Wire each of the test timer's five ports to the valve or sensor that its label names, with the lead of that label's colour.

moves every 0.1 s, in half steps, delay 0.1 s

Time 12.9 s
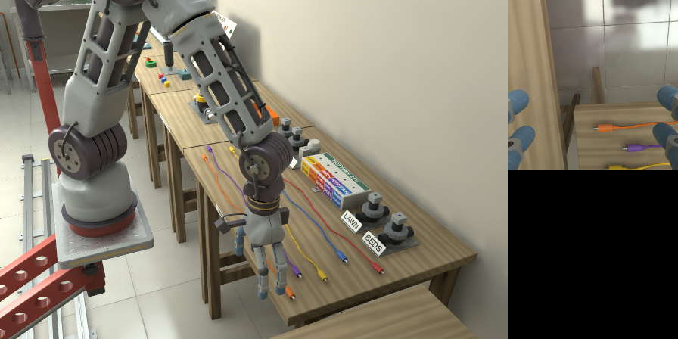C531 R510659419495600498463500593109t518438647i518562647m482562647r482438647e457524447

R516502622495524519500t500505500i500489500m500489500r500511500
R518504620496528522500t500506500i500489500m500489500r500511500
R519502619498530523500t500507500i500489500m500489500r500511500
R519502619500530523500t500508500i500489500m500489500r500511500
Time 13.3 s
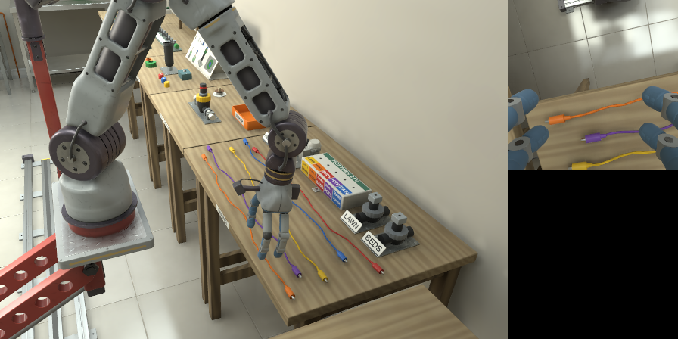C531 R512659445482598495480501598088t518446647i518549647m482549647r482451647e464525459

R518504620501530524500t500508500i500489500m500489500r500511500
R521504619503530525500t500508500i500489500m500489500r500512500
R521504619503530525500t500508500i500488500m500488500r500512500
R521504619505532526500t500508500i500488500m500488500r500512500
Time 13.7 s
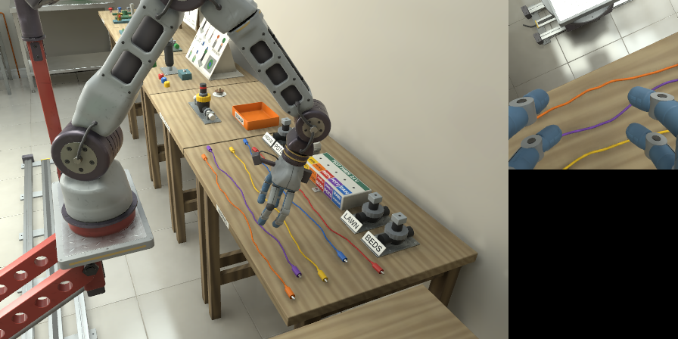C531 R516659470465594500501501600066t518455647i518537647m482537647r482464647e474531469

R517504618505532526500t500509500i500489500m500489500r500507500
R515504617508532524500t500510500i500494500m500494500r500506500
R511504618510530525500t500511500i500496500m500496500r500505500
R504504617510532523500t500512500
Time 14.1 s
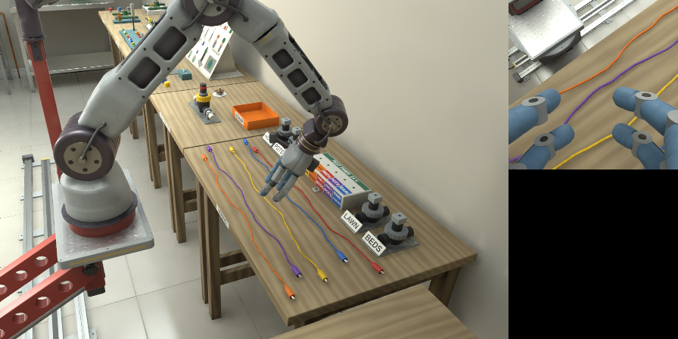C531 R518660495449586511523501597042t518466647i518524647m482524647r482474647e484539478

R500506618512532524500t500506498i500490497m500490497r500510497
R494504616513532522500t500517494i500473489m500473489r500526489
R492506617515532523500t500502500i500501500m500501500r500499500
R488504615516534521500
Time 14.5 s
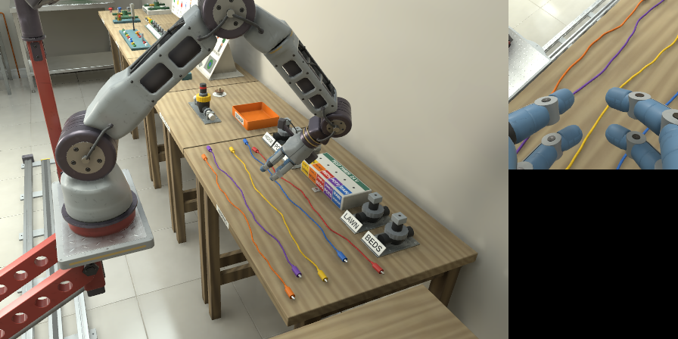C531 R518660521440575528544501590019t518479645i518514644m482514644r482486644e490547487

R488508615517534522500i500515505m500515505
R486506615518534520500
R488506615519534518500
R486506615520532516500
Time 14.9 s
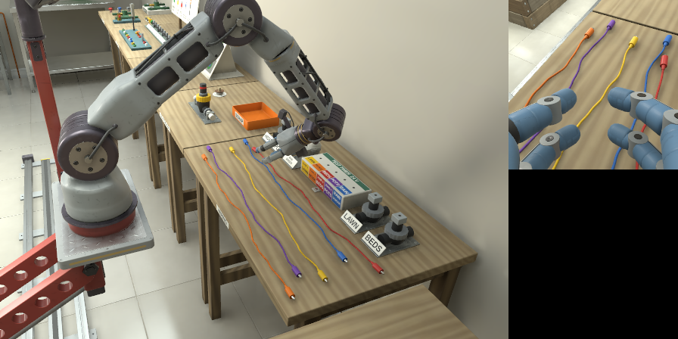C531 R514661546438561549563501578027t518478647i518521646m482521646r482479646e493553494

R486508615520530516500
R484508616518526513500
R484506616515522510500
R485506612510518506500
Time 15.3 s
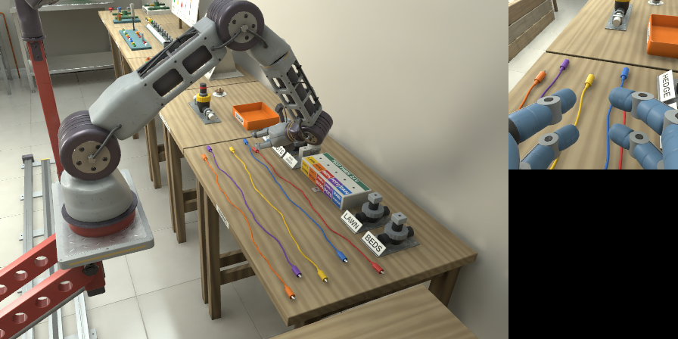C531 R510662574444545569578501562028t518478647i518522646m482522647r482478647e493559507

R488506605507512503500
R489504584
R492502559503504499500
R497500529
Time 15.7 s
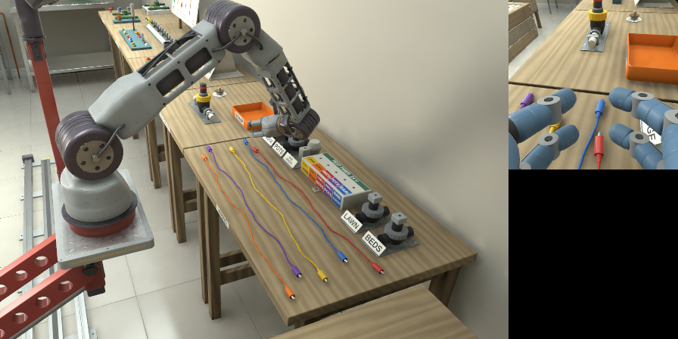C531 R507663593447541574582501558028t518478647i518522646m482522647r482478647e491562515

R501502509
hold
hold
R502510494t500504500i500497500m500497500r500503500
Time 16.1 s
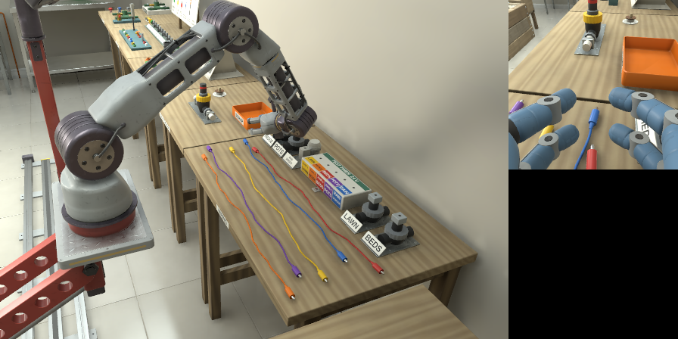C531 R506663597449541575583500556028t518478647i518522646m482522647r482478647e490563517

R504520489500502500500t500505500i500495500m500495500r500505500
R505530487t500505500
R503532486502502501500t500505500i500495500m500495500r500505500
R505536487t500505500i500495500m500495500r500505500
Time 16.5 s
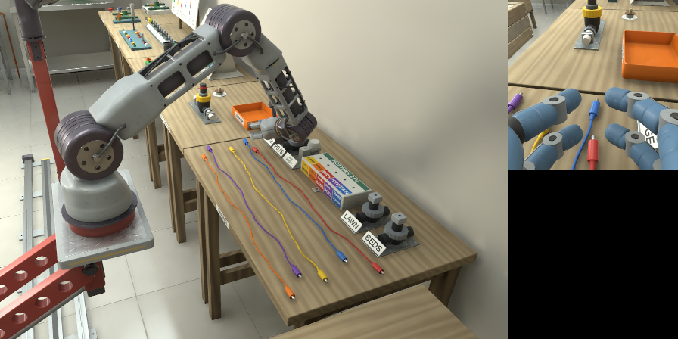C531 R507667595449541576583500556019t518483647i518518646m482518647r482483647e491565517

R504536489500502500500i500495500m500495500r500505500
R503534493t500510496i500486495m500486495r500514495
R500532494500502500500t500501500i500499500m500499500r500501500
R501528496i500501501m500501501r500499501
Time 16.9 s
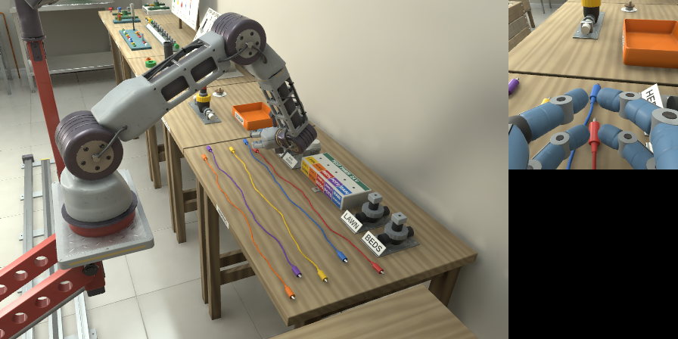C531 R508675593450540577584500555001t518491645i518508645m482509645r482492645e495570517

R501522498500502500500
R500520500500502500500m500502501
R498518499r500499500
R500518500
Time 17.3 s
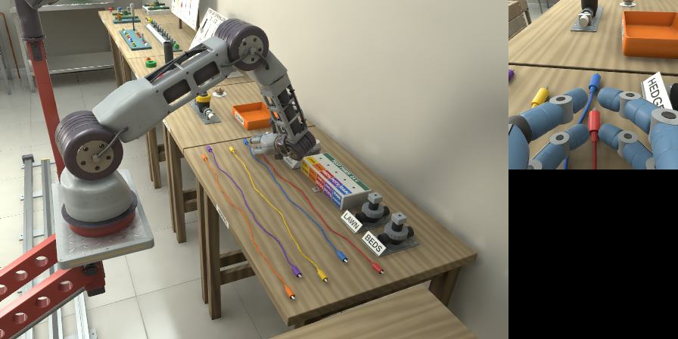C531 R508679592451540577584500554008t518488647i518512647m482512647r482488647e496574518

R500516500
R500510500
hold
R500500500
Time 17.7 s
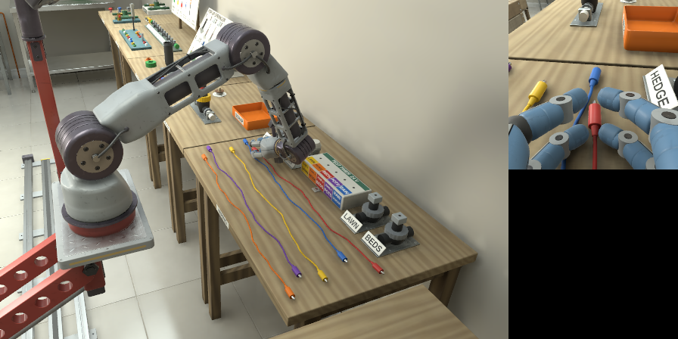C531 R508682592451540577584500553008t518488647i518512647m482512647r482488647e497576518

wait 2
R500504500
R500506500
R500508500
R500508500
R500510500
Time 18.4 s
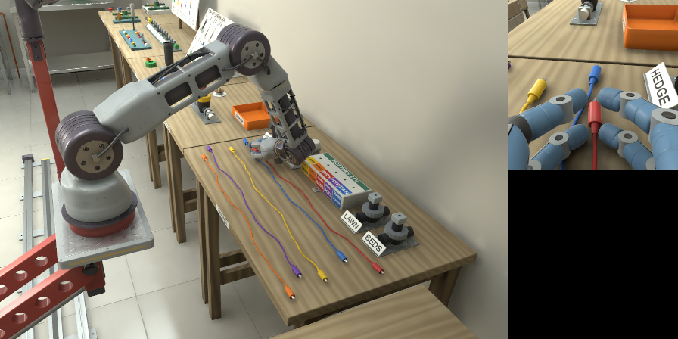C531 R508683592451540577584500554008t518488647i518512647m482512647r482488647e497577518

R500500500
hold
hold
hold
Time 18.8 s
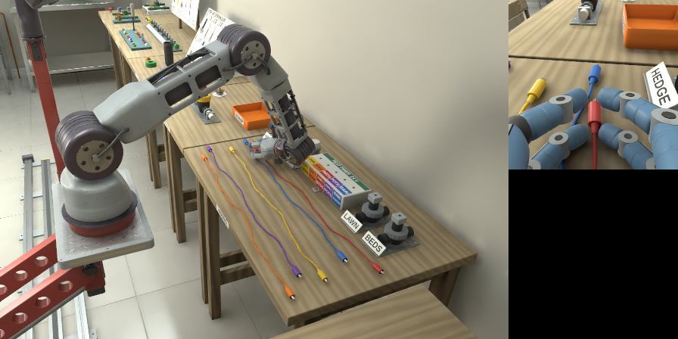C531 R508683592451540577585500553008t518488647i518512647m482512647r482488646e497577518

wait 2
R499500502
R498498506499500497500
R496500509
R495500509t500502500i500498500m500498500r500502500
R495502509t500505500i500495500m500495500r500505500
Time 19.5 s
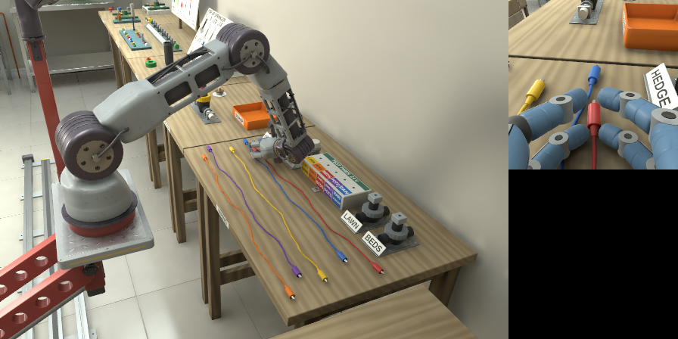C531 R507683593451541577584499554008t518488647i518512647m482512647r482488646e497576519

R495500509t500505500m500495500
R495500507t500505500i500495500m500497500r500502500
R496500505t500505500i500494500m500500499r500499500
Rt500503500i500496500
